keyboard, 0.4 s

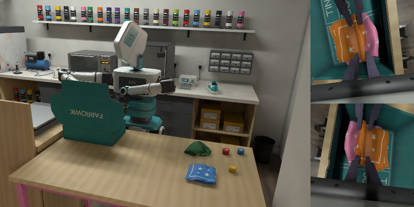R -346 696 1549, 34 90 -28, -26 -20 -95, 20. L -239 693 1527, -26 96 -14, 26 21 94, 20. Base. Camera 747, 1 32 95, 100 -4 0

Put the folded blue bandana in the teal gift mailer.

R> a4 r27 w8 i2 l1 z4 L> d3 r27 w5 i2 l1 z3
